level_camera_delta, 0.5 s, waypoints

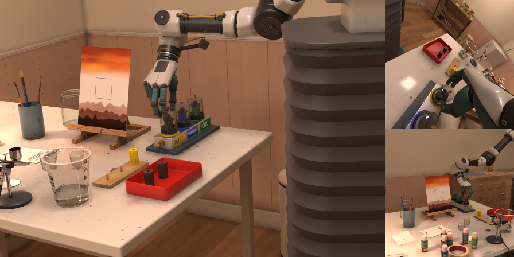R -103 496 1712, 0 100 0, -41 0 -91, 47, tips 15 16 124, 25 78 125, 7 79 125, -10 42 56, -22 42 51. Base. Camera 1338, -2 31 95, 100 6 0

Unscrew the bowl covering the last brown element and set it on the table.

R502499499500604501502t500499500i500500500m500500500r500499506l500498505 B500500500
